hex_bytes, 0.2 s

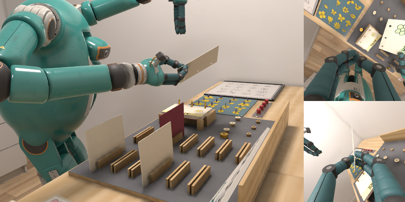R 83 148 916, 81 3 59, 41 68 -60, 0, tips 0 -7 145, 12 7 147, -12 7 146. L 106 38 1136, 1 100 0, 3 0 -100, 0, tips 0 5 145, 12 -3 146, -12 -3 146. Base. Camera 375, -1 26 97, 100 5 0

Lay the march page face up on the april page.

76C833948747975A11FFF800800800800800800800800800800800800800800800FFF800800800800800800800800800800800800
